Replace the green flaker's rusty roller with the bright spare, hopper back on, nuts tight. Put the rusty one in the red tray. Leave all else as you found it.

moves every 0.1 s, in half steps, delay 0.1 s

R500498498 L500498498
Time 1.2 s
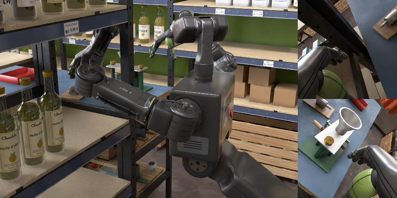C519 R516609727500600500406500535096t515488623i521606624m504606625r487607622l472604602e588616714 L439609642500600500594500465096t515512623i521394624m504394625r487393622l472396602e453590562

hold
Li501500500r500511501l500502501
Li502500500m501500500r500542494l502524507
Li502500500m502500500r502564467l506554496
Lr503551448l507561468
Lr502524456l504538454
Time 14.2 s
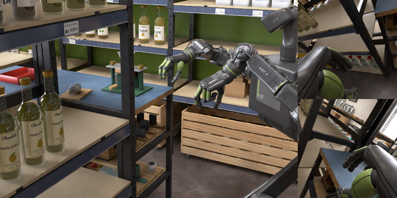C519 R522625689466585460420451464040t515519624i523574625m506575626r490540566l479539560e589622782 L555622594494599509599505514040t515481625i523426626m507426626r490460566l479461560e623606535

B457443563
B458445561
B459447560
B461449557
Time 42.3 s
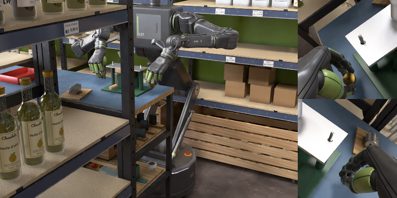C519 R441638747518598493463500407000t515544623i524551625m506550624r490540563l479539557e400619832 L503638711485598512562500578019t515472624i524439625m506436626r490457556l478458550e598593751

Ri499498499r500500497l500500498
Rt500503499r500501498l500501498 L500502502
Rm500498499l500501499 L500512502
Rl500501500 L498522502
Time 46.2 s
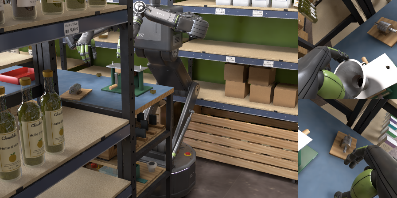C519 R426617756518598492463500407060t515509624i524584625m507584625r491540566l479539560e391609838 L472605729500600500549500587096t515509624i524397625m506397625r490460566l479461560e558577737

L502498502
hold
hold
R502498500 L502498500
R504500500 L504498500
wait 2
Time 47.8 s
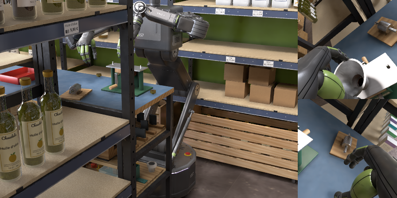C519 R426617755518598492463500407060t515509624i524584625m507584625r491540566l479539560e391610838 L472605729500600500549500587077t515499624i524407625m506407625r490460566l479461560e558577737

Lm500505500
Li500499500m500505500
Lt500492501i500504501m500503500
Lt501477500i500511501m500509499r500499498l500499498
Lt502463497i499517500m500515498r500500497l501500497
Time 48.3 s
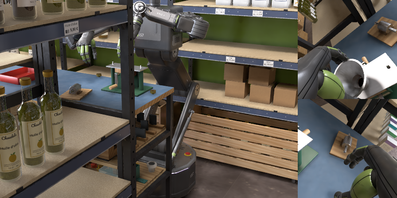C519 R426617755518598492463500407060t515509624i524584625m507584625r491540566l479539560e391610838 L472605729500600500549500587074t515499625i523408626m506412625r490460566l479461560e558577737

Lt502462495i499518499m500518496l501500497
Li499519499m500519496r500500497l501499497
Lm500520496r500500497l501500498
Lr500500497l500500498
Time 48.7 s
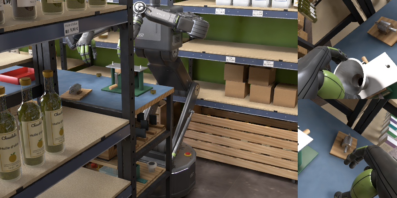C519 R426617755518598492463500407060t515509624i524584625m507584625r491540566l479539560e391610838 L472605729500600500550500587068t515495624i524410625m506412625r490460562l479460555e558577737

Lr500500497l500500498
hold
Lr500499497l500499498
hold
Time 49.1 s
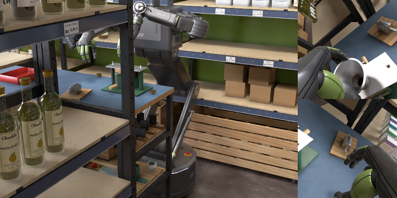C519 R426617755518598492463500407060t515509624i524584625m507584625r491540566l479539560e391610838 L472605729500600500549500587068t515495624i524410625m506412625r491460559l479460553e558577737

hold
L500486502r499499499l500499499
L502468502
L502448500
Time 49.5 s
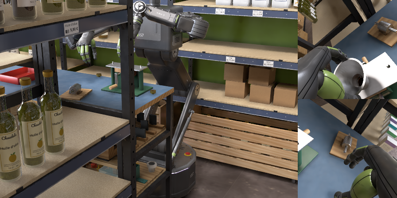C519 R426617755518598493463500407060t515509624i524584625m507584625r491540566l479539560e391610838 L472603728500600500550500587068t515495624i524410625m507412625r490459557l478459552e558576737

L500434496t503465495r500499499l500499499
L501438484
L504458466
R508494497 L508478442500502500500
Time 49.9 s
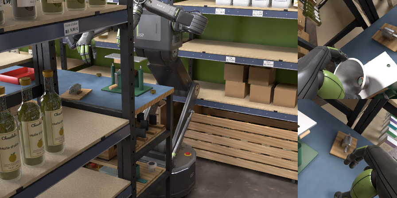C519 R426617756518598492463500407060t515509624i524584625m507584625r491540566l479539560e391610838 L472592725500600500550500587068t516495624i524410625m507412625r490458556l478458551e556571737

R523486488502502502500 L512490421500504500500e512498501
R544476475502504504500 L512496409500510500500
R563466464503506508500 L512496409500522502500
R577466459505508510500 L512496415498530502500
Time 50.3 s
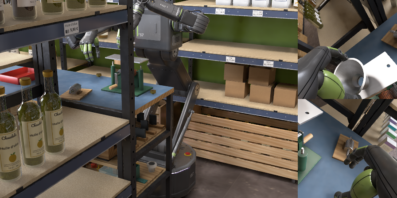C519 R434613750516599494461500408060t515509624i524584625m507584625r491540566l479539560e396606827 L474591706500600501557499582068t516495624i524410625m507412625r490458556l478458551e559572737

R583468456505508512500e558454412 L512498421498534502500
R587476454505508512500e562444418 L509502426498534502500
R589484454505510512500e559428428 L507508430498534502500
R587494454503510512500e561416436 L505520432498534500500
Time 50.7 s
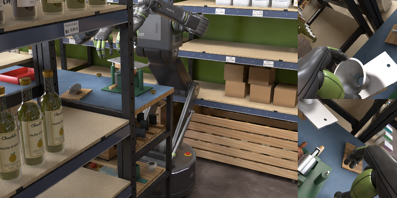C519 R453609740506600498454501411060t515509624i524584625m507584625r491540566l479539560e409594809 L476592689500600500576500565068t516495624i524410625m507412625r490458556l478458551e557574737

R586498452503508510500e566416445 L505526436498532500500
R581504454504506506500 L506530446500526500500
R577508457502504504500 L505526462500518500500
R565522466e556456474 L501516480498510500500e480502503
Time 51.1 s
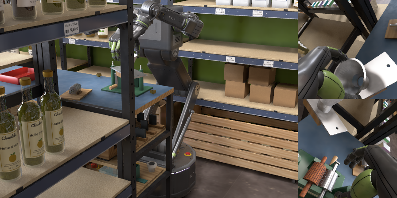C519 R470610729500600501450501413060t515509624i524584625m507584625r491540566l479539560e425582798 L478599676500600501587499550068t516495624i524410625m507412625r490458556l478458551e549575737

R546540479e533450488 Le488500499
R525546490e514472497
R510544499e506500498
R502532500e500508500
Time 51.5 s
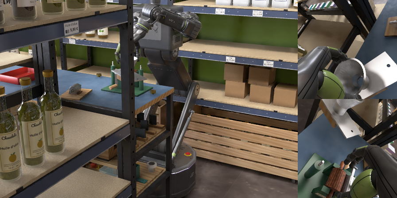C519 R477619726500600501450500413060t515509624i524584625m507584625r491540566l479539560e430575796 L477600675500600500588500548068t516495624i524410625m507412625r490458556l478458551e548575737

R500528502498500500500
R500516504
Lt501465496i498518500r500499500
hold
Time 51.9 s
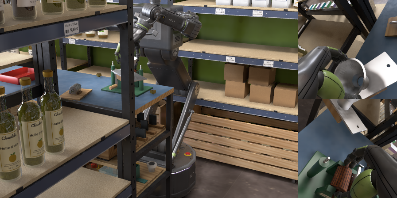C519 R477624726500600500450500413060t515509624i524584625m507584625r491540566l479539560e430577796 L478600675500600500588500548068t516495624i524410625m507412625r490457556l478458551e549575737

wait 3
R496496504 L498494506
hold
L498494506
hold
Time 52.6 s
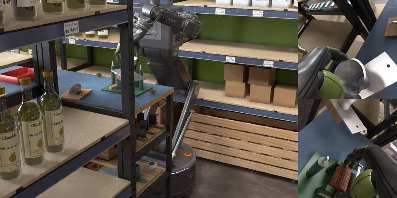C519 R477623726500600500450500413060t515509624i524584625m507584625r491540566l479539560e429577797 L477600675500600500588500548069t515495624i524410625m506412625r490457556l478458551e549575737

hold
R502500502t500505500i500494500m500495500
R504502504
Rt500505500m500495500
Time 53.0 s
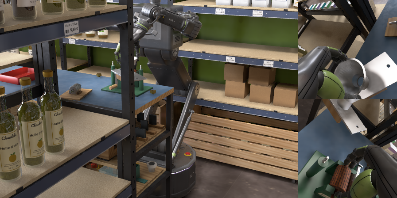C519 R477624726500600500450500413056t515511625i524581625m507582625r491540566l479539560e430577796 L477600675500600500588500548069t515495624i524410625m506412625r490457556l478458551e549575737

R500498504t500504500i500495500m500495500
Rt500504500i500501500m499500500
Rt500504500i500501500m500501500
Rt500508499i499496500m500496499l500500499
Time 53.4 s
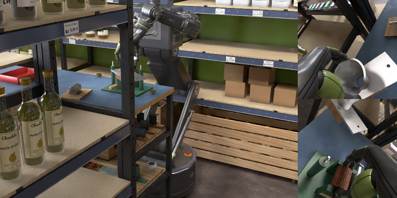C519 R477624726500600500450500413049t515515625i524579625m506579625r491540566l479539560e430577796 L477600675500600500588500548069t515495624i524410625m506412625r490457556l478458551e549575737

Rt502528493i498484498m500484496r499501498l500500498
Rt504545483i498474494m499475491r500500497l500500497
R500494502t506550478i498472492m499473490
R500476504t506551477i498471492m499472490r500500497l501500497
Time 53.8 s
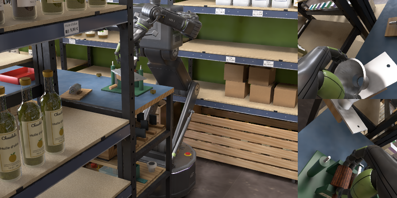C519 R477624726500600500450500413044t515519624i524577625m506577625r490540564l479539557e430577796 L477600675500600500588500548069t515495624i524410625m506412625r490457556l478458551e549575737

R500452504r500500497
R496422504t506551476m499472489l501501498e504448504
R492406505r500500497l500500498e501430510
R473418514e483446517
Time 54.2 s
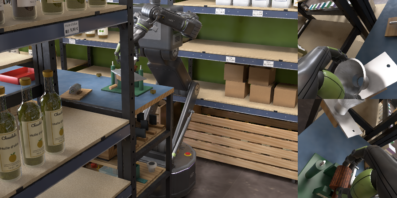C519 R477614726500600500450500413043t515518625i525576625m508577625r491540561l479540555e430568798 L477600675500600500588500548069t515495624i524410625m506412625r490457556l478458551e549576737

R450444523i496472492m497472489r500501497l500500498e460470523
R422472531e435492534
R403486535e423502543
R397494539r499501499l500501499e418506550
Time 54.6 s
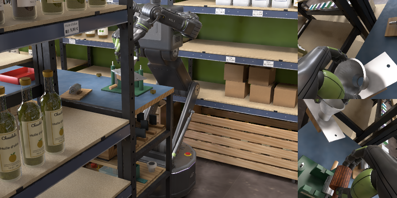C519 R465604730500600500450500413043t515518625i524576625m506577625r491541558l479540553e417565805 L477600675500600500588500548069t515495624i524410625m506412625r490457556l478458551e548576737

R399496541
R399498541502498500500
R399504541r500501499l500501499
R397508541500498500500
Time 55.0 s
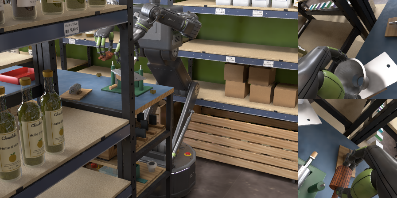C519 R442605738500600500451500413043t515519625i524576625m506577625r490541557l478541552e400568818 L477600675500600500588500548069t515495624i524410625m506412625r490457556l478458551e549575737

R397510541500496500500
R397514541
R399514539500498500500
R399514539500496500500
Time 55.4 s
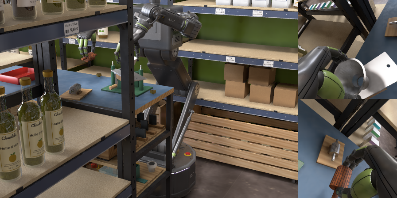C519 R420609747500600500452500412043t515519625i524576625m506577625r490542556l478542551e388573834 L477600675500600500588500548069t515495624i524410625m506412625r490457556l478458551e549575737

R401512539
R401514541500498500500
R401512539500496500500e477514569
R399514539e481512565
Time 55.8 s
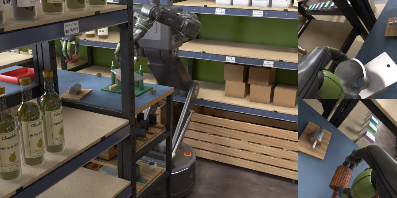C519 R398613755500600500455500411043t515519625i524576625m506577625r490542556l478542551e382577850 L477600675500600500588500548068t515495624i524410625m506412625r490457556l478458551e549575737

R399512539500496502500e488510555
R401514539e490510551
R401514539500496500500e493514542
R401508537e497510536
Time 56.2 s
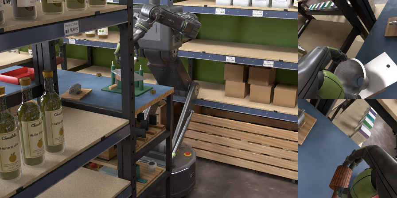C519 R376617763500600500457500410043t515519625i524576625m506577625r490542556l478542551e379580862 L477600675501600500588499548068t515495624i524410625m506412625r490457556l478458551e549575737

R403516539500498500500e496510530
R403514539500496502500e498510522
R401510537500496502500e499506512
R401512539500496500500e500506502
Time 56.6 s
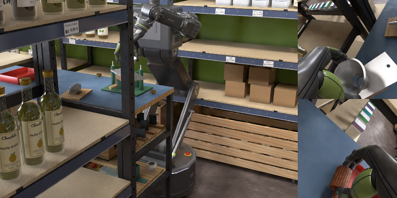C519 R354621771500600500460500409043t515519625i524576625m506577625r490542556l478542551e379582867 L477600675500600500588500548068t515495624i524410625m506412625r490457556l478458551e549576737

R405512537e500506494
R407512536500498502500e501508482
R415510534500498502500e502506476
R436504526
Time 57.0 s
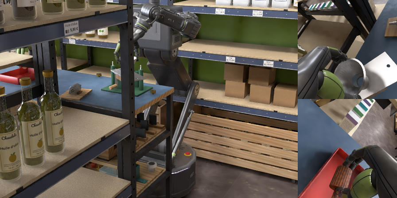C519 R332625778501600500461501408043t515519625i524576625m506577625r490542556l478542551e379583865 L477600676500600500588500548068t515495624i524410625m506412625r490457556l478458551e549575737

R459500519500498502500
R483496509
hold
hold
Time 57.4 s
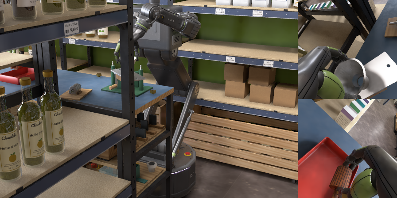C519 R324627781500600500462500407043t515519625i524576625m506577625r490542556l478542551e379584863 L477600675500600500588500548068t515495624i524410625m506412625r490457556l478458551e549576737

hold
hold
hold
R506492500
hold
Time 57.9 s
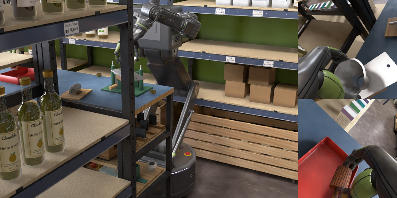C519 R324627781500600500462500407043t515519625i524576625m506577625r490542556l478542551e379584863 L477600675500600500588500548068t515495624i524410625m506412625r490457556l478458551e549576737

R506492500
hold
hold
R516496495
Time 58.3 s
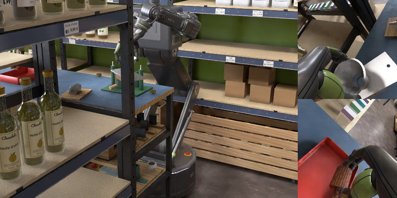C519 R324627781500600500462500407043t515519625i524576625m506577625r490542556l478542551e379584863 L477600675500600500588500548068t515495624i524410625m506412625r490457556l478458551e549576737

R529502490
R529518492
R518532497
R510536499
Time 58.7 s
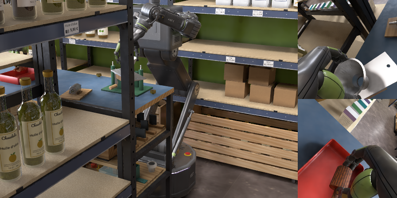C519 R329632779500600500462500407043t515519625i524576625m506577625r490542556l478542551e379586865 L477600675500600500588500548068t515495624i524410625m506412625r490457556l478458551e549576737

R506532500
R504522500
R504514502
R504502500
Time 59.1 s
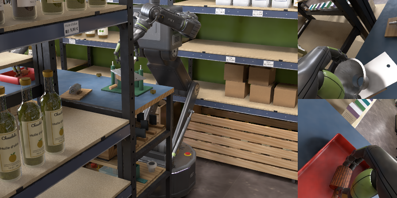C519 R329638779500600500462500407043t515519625i524576625m506577625r490542556l478542551e379589865 L477600675500600500588500548068t515495624i524410625m506412625r490457556l478458551e549576737

hold
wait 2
R504496502t503529492i498485497m500485496
R504492502t501500500i500499500m500499500
R504474500t500498500i500502500m500502500
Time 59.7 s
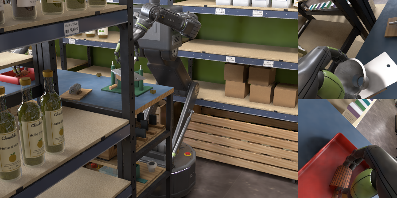C519 R329639779500600500462500407044t515518625i524577625m507577625r490542556l478542551e379589865 L477600675500600500588500548068t515495624i524410625m506412625r490457556l478458551e549576737

R506454498t500497500i500504500m500504500
R519444487t499489499i500511500m500511500r500499502l500499501
R534450476t500484499i500515500m500515500r500497503l500500503
R553466458t500488500i500509500m500509500r500499506l500498505e501480482
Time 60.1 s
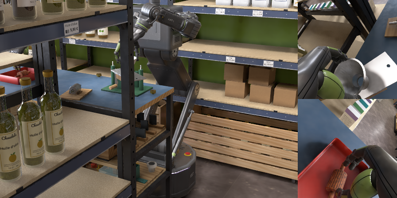C519 R331630777500600500462500407059t515510624i524584626m506584626r490541557l478541552e379585864 L477600676500600500588500548068t515495624i524410625m506412625r490457556l478458551e548576737

R570482445t500495500r500499504l500499503
R581492436500498500500r500500503l501497504
R583496432t500501500r500500502l501499503
R583496434500496500500t500501500r500500502l501499503
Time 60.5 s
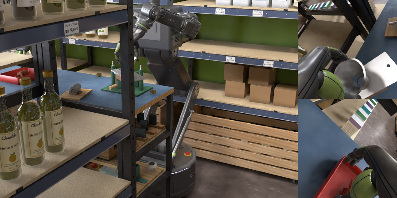C519 R346627765500600500463500407074t515502624i524591625m506591625r490540562l478539557e380584858 L477600675500600500588500548068t515495624i524410625m506412625r490457556l478458551e548576737

R583494434500496500500t500501500r500500502
R583496434500496500500r500500502l500500501
R585496432500494500500r500500502e516492437
R583496434500494500500
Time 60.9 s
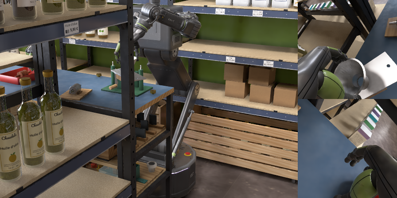C519 R364627750500600500466500406073t515503624i524591625m506591625r490540565l479539559e382583847 L477600675500600500588500548068t515495624i524410625m506412625r490457556l478458551e548576737

R583492434498494500500
R583494434498494500500
R583496434
R583496434500496500500 Lt500465495i498519499
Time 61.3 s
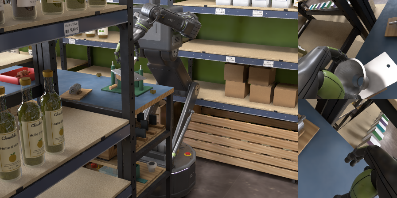C519 R381626735500600500470500405073t515503624i524591625m506591625r490540566l478539559e388583833 L477600675500600500588500548068t515495624i524410625m506412625r490457556l478458551e548576737

R583494434500494500500e545492427
R583494434e551490427
R581494434498496502500e557494428
R576500439500496502500e561500432
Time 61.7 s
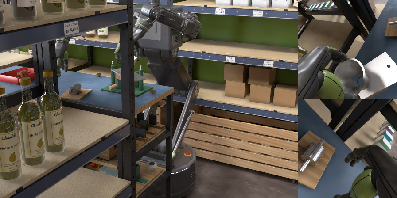C519 R397625722501600500473500404073t515503624i524591625m506591625r490540566l478539559e396581822 L477600675500600500588500548068t514495624i524411625m506412625r490457556l478458551e549575737

R570500445e562502438 Lt503465496i498518500
R551508461498498500500e547504455
R530514478e532512472
R511510493e515506487
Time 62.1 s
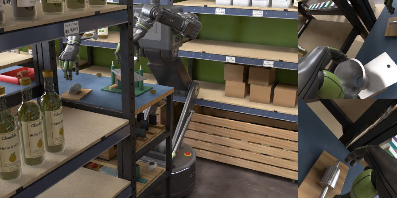C519 R412627709500600500475500403073t515503624i524591625m506591625r490540566l478539559e408582809 L477600675500600500588500548068t514495624i524411625m506412625r490457556l478458551e549575737

Re508502495
hold
hold
hold
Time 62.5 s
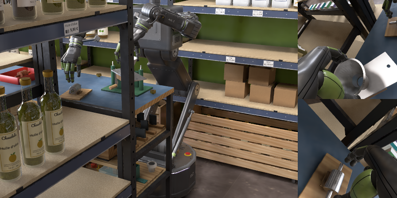C519 R413628708500600500475500403073t515503624i524591625m506591625r490540566l478539559e409582808 L477600675500600500588500548068t514495624i524411625m506412625r490457556l478458551e549576737

hold
R498498506
R496500506
R498500506 Lt504465496
hold
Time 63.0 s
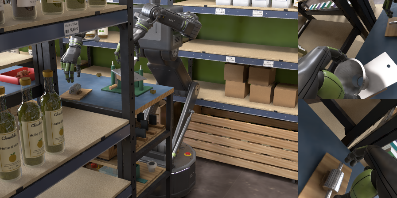C519 R412629708500600500475500403073t515503624i524591625m506591625r490540566l478539559e408582809 L477600675500600500588500548068t514495624i524411625m506412625r490457556l478458551e549576737

hold
R502518504500502500500t500504500i500497500m500497500
R504538504t500506500i500495500m500495500
R504542502m500495500
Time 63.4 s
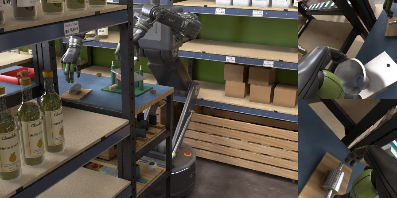C519 R413632709500600500474500403070t515505624i524589625m506589625r490540566l478539559e408584809 L477600675500600500588500548068t516495624i523411625m506413625r490457556l478458551e549576737

R502532502500500500500t500505500m500498500
R500516504t501519499i499491500m500491499r500501498l500501499 Lt501465495m500518496
Rt500507500i499496500m500496499r500501500l501500500
R500496504t500496500i500500499m499500500r500500501
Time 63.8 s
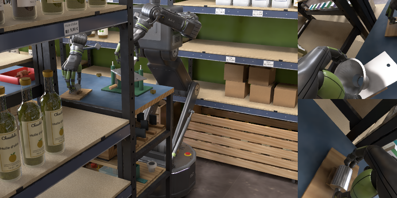C519 R413638708500600500474500403057t515513624i524584626m506584625r490540565l478539559e409587808 L477600675500600500588500548068t516495624i523411625m506413625r490457556l478458551e549576737

Rt499490500i500504500m500504501l500500501
hold
Rt500498500
Rt500506500i500495500m500495500
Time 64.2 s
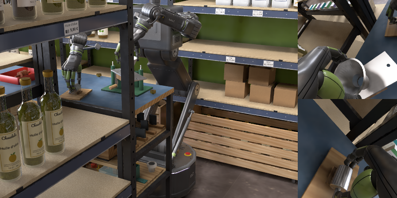C519 R413638708500600500474500403061t515509624i523585626m506585626r490540566l478539560e409587808 L477600675500600500588500548068t516495624i523411625m506413625r490457556l478458551e549576737

Ri500495500
Ri500495500m500494500
Rt500504500i500495500m500494500
Rt500504500i500495500m500499500 Lt500465496
